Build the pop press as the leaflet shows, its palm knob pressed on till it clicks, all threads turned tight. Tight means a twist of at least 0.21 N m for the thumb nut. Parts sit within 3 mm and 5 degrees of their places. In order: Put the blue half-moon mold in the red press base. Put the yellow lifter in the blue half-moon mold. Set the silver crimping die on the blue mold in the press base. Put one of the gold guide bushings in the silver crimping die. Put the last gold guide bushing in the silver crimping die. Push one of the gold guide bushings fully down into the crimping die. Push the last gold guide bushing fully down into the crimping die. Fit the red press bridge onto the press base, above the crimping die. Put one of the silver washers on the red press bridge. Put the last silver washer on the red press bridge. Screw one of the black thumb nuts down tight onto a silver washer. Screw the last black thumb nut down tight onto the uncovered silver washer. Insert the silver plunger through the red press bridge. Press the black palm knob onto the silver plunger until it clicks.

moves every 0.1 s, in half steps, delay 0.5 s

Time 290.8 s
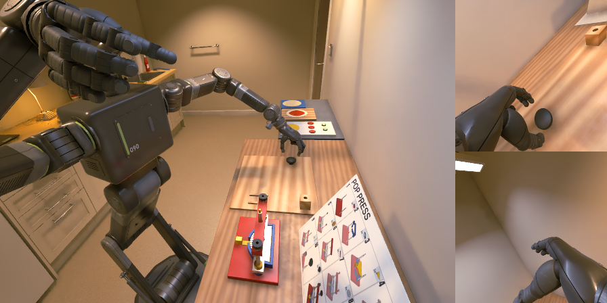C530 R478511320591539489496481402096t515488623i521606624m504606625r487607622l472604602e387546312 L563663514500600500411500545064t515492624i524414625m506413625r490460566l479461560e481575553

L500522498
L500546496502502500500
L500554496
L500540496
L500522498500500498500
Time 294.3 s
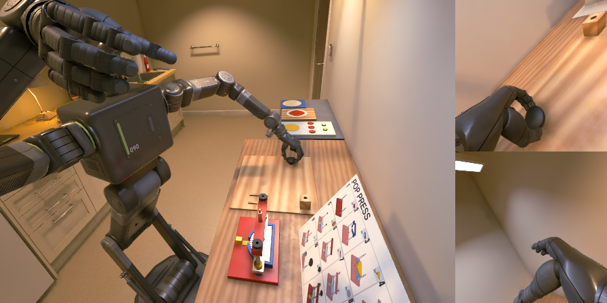C530 R478511320591539489496481402096t515488623i521606624m504606625r487607622l472604602e387546312 L564672513500600500411500546042t515482624i524425625m506426625r491460558l479460553e485578550

L498458500
L500472498
hold
hold
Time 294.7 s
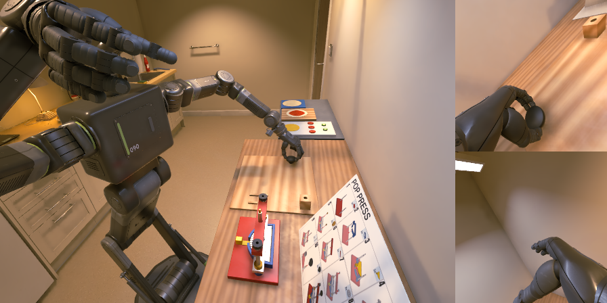C530 R478511320591539489496481402096t515488623i521606624m504606625r487607622l472604602e387546312 L564670513500600500411500546042t515482624i524425625m506426625r490459557l479459552e484578551

hold
hold
L494474490
L489448478
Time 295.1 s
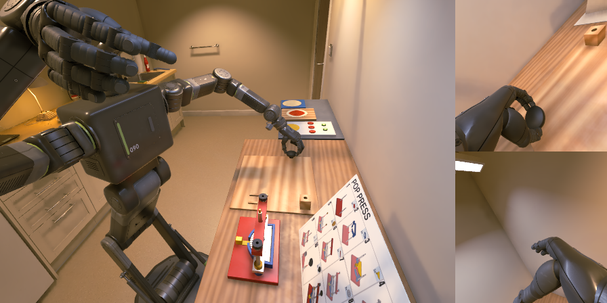C530 R478511320591539489496481402096t515488623i521606624m504606625r487607622l472604602e387546312 L564662513501600500411500546042t515482624i524425625m506426625r490458556l478459551e482575553

L480426455
L469422433
L461428414
L458434406
L456444400
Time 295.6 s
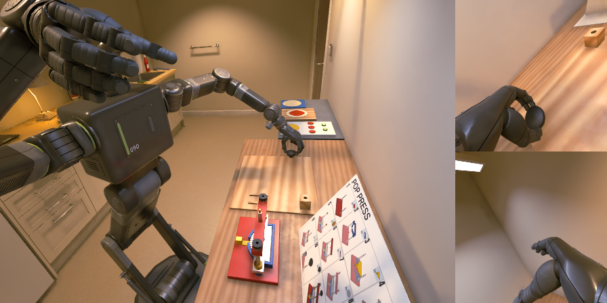C530 R478511321591539489496481402096t515488623i521606624m504606625r487607622l472604602e387546312 L563660512500600500411500546042t515482624i524426625m506426625r490458556l478459551e481575553

L456450398
L456456396
L454458396
L454462394
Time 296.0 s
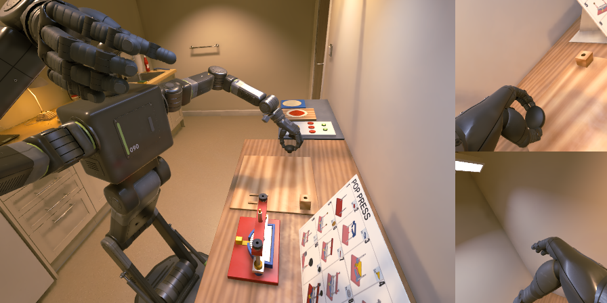C530 R477511320591539489496481402096t515488623i521606624m504606625r487607622l472604602e387546312 L557646499501600500411500546042t515482624i524426625m506426625r490458556l478459551e478572556

L452462392
L452466392e558506446
L452466392e560504440
L452468392e563502430
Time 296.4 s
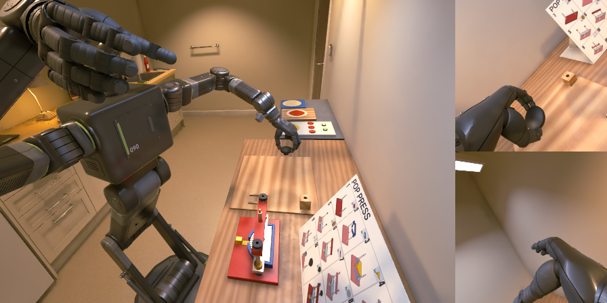C530 R478511320591539489496481402096t515488623i521606624m504606625r487607622l472604602e387546312 L549637479501600500411500546042t515482624i524426625m506426625r490458556l478459551e481573554

L452472394500500502500e563504418
L452472394
L452476392
L452474392
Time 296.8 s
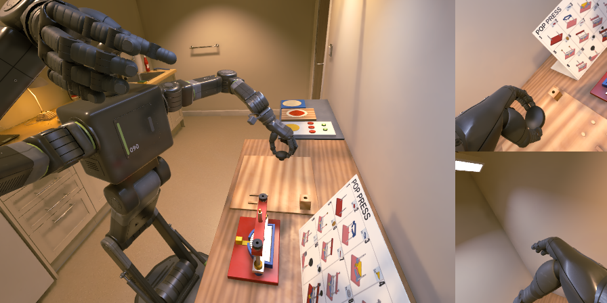C530 R478511320591539489496481402096t515488623i521606624m504606625r487607622l472604602e387546312 L540630458500600500411500546042t515482624i524426625m506426625r490458556l478459551e490575546

L450478392
L450480392e539498379
L450480392e531492377
L452482394e521490377
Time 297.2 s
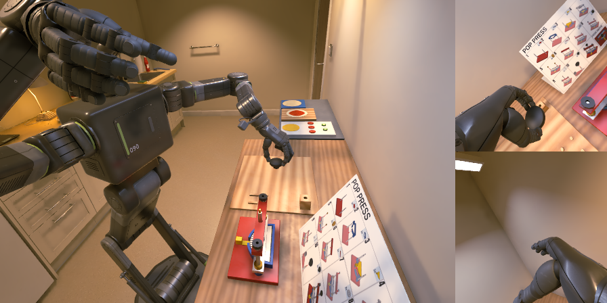C530 R478511320591539489496482402096t515488623i521606624m504606625r487607622l472604602e387546312 L530624437500600500411500546042t515482624i524426625m506426625r490458556l478459551e503575530

L452488396e511498378
L456494406t502482497i500509499m499509498r500499499e502498388
L463502422
L478520455
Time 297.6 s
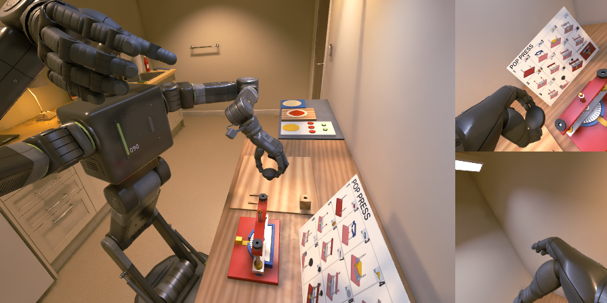C530 R478511320591539489496482402096t515488623i521606624m504606625r487607622l472604602e387546312 L521620415500600500411499546042t515482624i524426625m506426625r490458556l478459551e512576508

L489530482
L498526500
hold
L500500504
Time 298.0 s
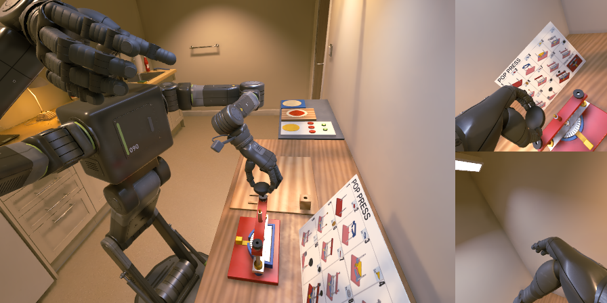C530 R478511320591539489496482402096t515488623i521606624m504606625r487607622l472604602e387546312 L512619395500600501411499546041t515482624i524426625m506426625r490457556l478459551e515575484

hold
hold
hold
hold
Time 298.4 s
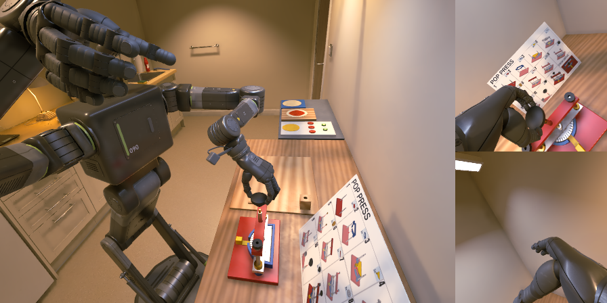C530 R477511320591539489496482402096t515488623i521606624m504606625r487607622l472604602e387546312 L510624390500600500411499546041t515482624i524426625m506426625r490457556l478459551e515578477

L500498506
L500498508
hold
hold
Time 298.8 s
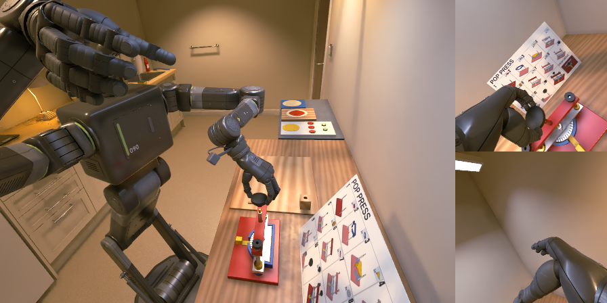C530 R477511320591539489496482402096t515488623i521606624m504606625r487607622l472604602e387546312 L510624390500600500411500546041t515482624i524426625m506426625r490457556l478459551e515578477

hold
L500512500
L500524500
L500530500
L500522502
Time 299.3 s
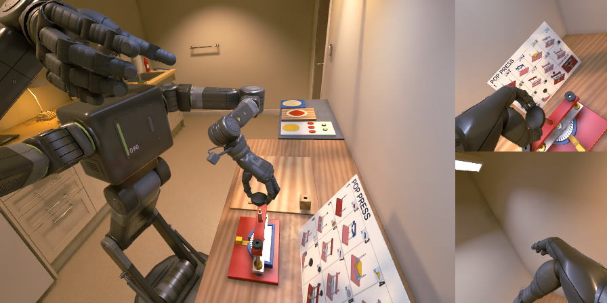C530 R477511320591539489496482402096t515488623i521606624m504606625r487607622l472604602e387546312 L510624391500600500411500546041t515482624i524426625m506426625r490457556l478459551e515578478

L500518502
L500514504
hold
L498502504
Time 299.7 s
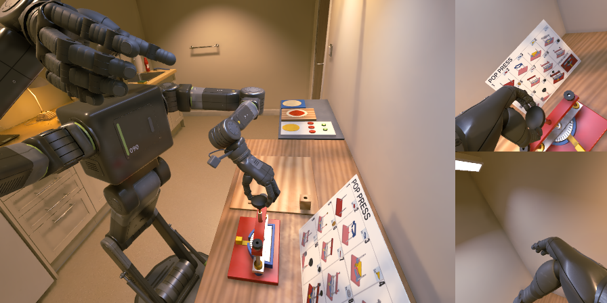C530 R477511320591539489496482402096t515488623i521606624m504606625r487607622l472604602e387546312 L510627391500600500411499546041t515482624i524426625m506426625r490457556l478459551e514579478

hold
hold
L500500502t503472493i498515497m500513496r500500501l500500501
L500502502t504459485i497521494m500520492
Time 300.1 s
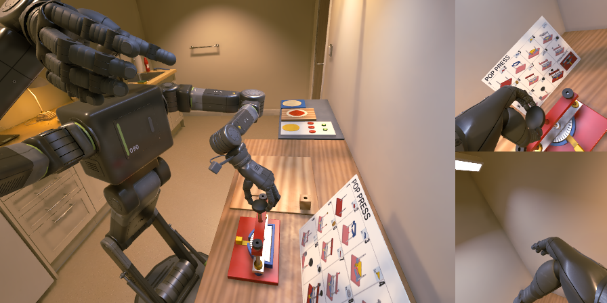C530 R477511320591539489496482402096t515488623i521606624m504606625r487607622l472604602e387546312 L511631391500600500411500546041t515482624i524426625m506426625r490457556l478459551e514582478

Li497522494
Lt504457484i497523494m500521492r499500499
L500502504l500500499
L500504504
hold
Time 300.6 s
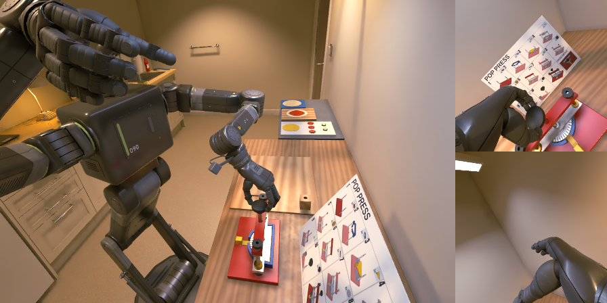C530 R477511320591539489496482402096t515488623i521606624m504606625r487607622l472604602e387546312 L510631391500600500411500546041t515482624i524426625m506426625r490457556l478459551e514582478

hold
L500506504
L500510504
L500514504
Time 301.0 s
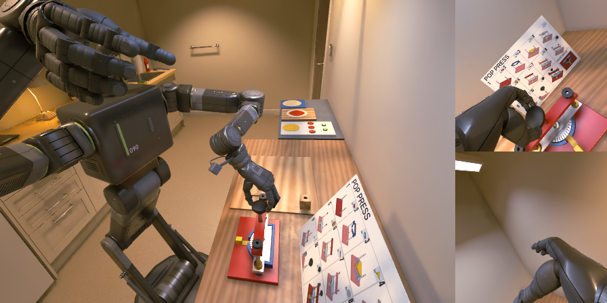C530 R477511320591539489496482402096t515488623i521606624m504606625r487607622l472604602e387546312 L510632390500600500411500546040t515481624i524426625m506427625r490457556l478458551e514583478

L500518504e500500500
L500522504e498504496
L500524504
L500526504
L500530506
hold
L502532506
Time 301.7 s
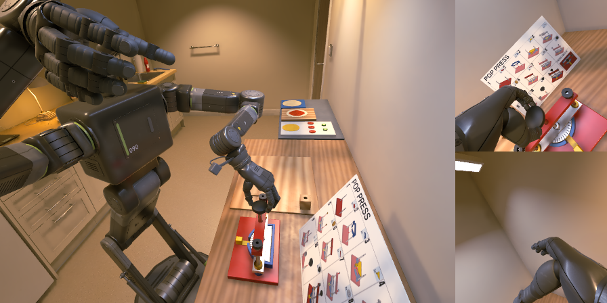C530 R477511320591539489496482402096t515488623i521606624m504606625r487607622l472604602e387546312 L510632390500600500411500546040t515481624i524426625m506427625r489457556l478458551e514583478

L502534506
L502536506
hold
L502534506
L502526506
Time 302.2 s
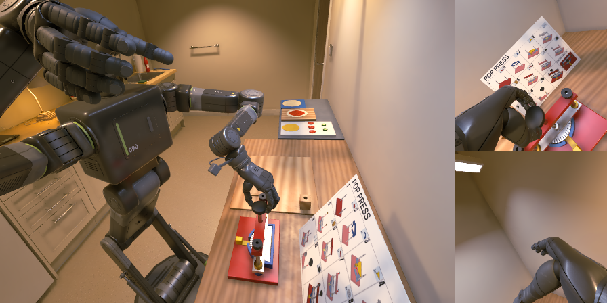C530 R477511320591539489496482402096t515488623i521606624m504606625r487607622l472604602e387546312 L510632390500600499411501546040t515481624i524426625m506427625r489457556l478458551e514583478

L502516506
L502508506
L500504506
L500502504
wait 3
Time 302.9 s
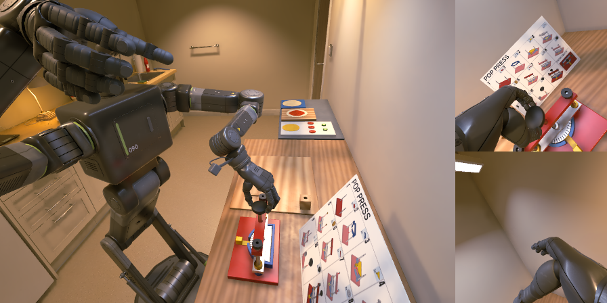C530 R477511320591539489496482402096t515488623i521606624m504606625r487607622l472604602e387546312 L510632390500600499411500546040t515481624i524426625m506427625r489457556l478458551e514583478

L500492504
L500480504
L500472504
L498472504
L498482504
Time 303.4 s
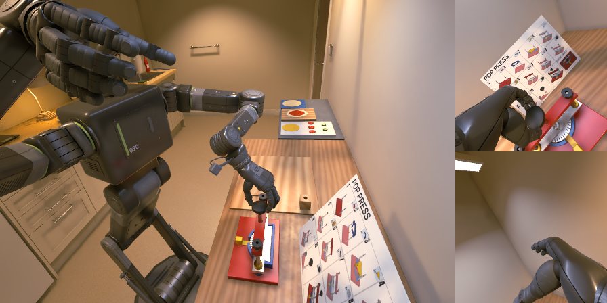C530 R477511320591539489496482402096t515488623i521606624m504606625r487607622l472604602e387546312 L510632390500600500411500546040t515481624i524426625m506427625r489457556l478458551e514582478

hold
L500496502
hold
hold
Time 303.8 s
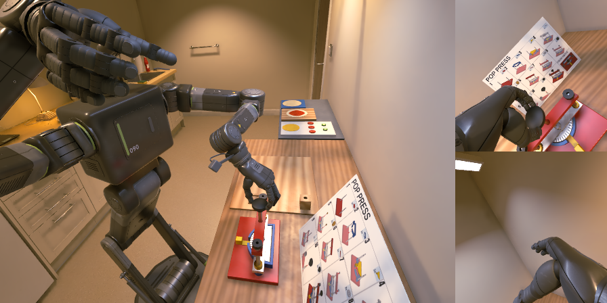C530 R478511320591539489496482402096t515488623i521606624m504606625r487607622l472604602e387546312 L510629391499600500411499546040t515481624i524426626m506427625r489457556l478458551e514581478

hold
L500508504
L500518502
L500524504e498508498
L500518502e500504502
L500510504
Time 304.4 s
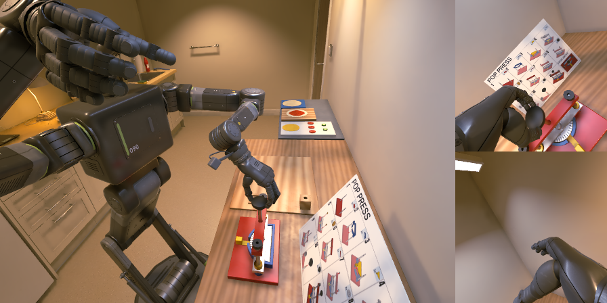C530 R477511320591539489496482402096t515488623i521606624m504606625r487607622l472604602e387546312 L510627390500600500411499546040t515481624i524426626m506427625r489457556l478458551e514580478

hold
hold
L500500502t502477495i499512498m500511497
Lt500501500i500501500m500501500
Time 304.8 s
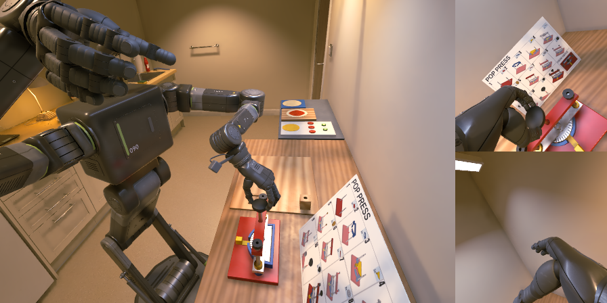C530 R477511320591539489496482402096t515488623i521606624m504606625r487607622l472604602e387546312 L511630390500600500411500546040t515481624i524426626m506427625r489457556l478458551e514582478

Li500499500m500499500
Lt500501500i499498500m500498500
Lt500500499i500498500m500498500
Lt500501500i500497500m500497500
Lt500507500i500492500m500492500r500501504l501501503
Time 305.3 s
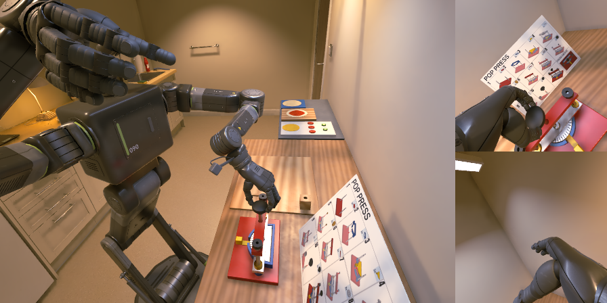C530 R477511320591539489496482402096t515488623i521606624m504606625r487607622l472604602e387546312 L511632390500600500411500546040t515482624i524426626m506427625r489457556l478458551e514582478

Lt500511500i500489500m500489500
Lt500508500i500493500m500492500r500502507l501502506
Lt500503500l500501504
Lt500499500r500500504l500500502
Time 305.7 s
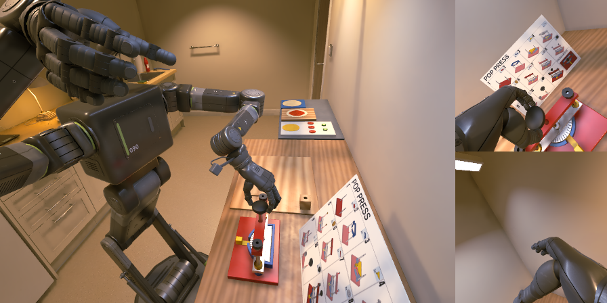C530 R478511320591539489496482402096t515488623i521606624m504606625r487607622l472604602e387546312 L511632390500600500411499546046t515485624i524424626m506424625r489457556l478458551e514582478

Lr500500502l500500502
Lr500500502
hold
L498494504r500500501l501500501
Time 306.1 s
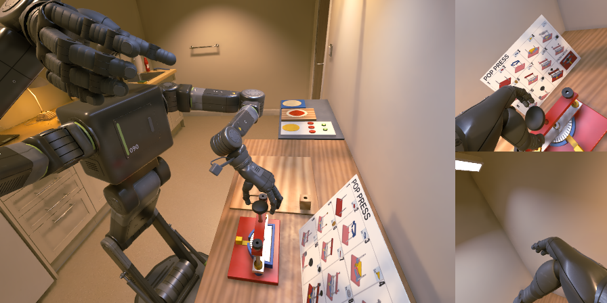C530 R477511320591539489496482402096t515488623i521606624m504606625r487607622l472604602e387546312 L511632390500600500411499546065t515494624i524414626m506414625r490459562l478460556e514582478

L498486504l501500501
L500470504r500500501
L500450502
L500430502
L498414502
L498412502e502450494
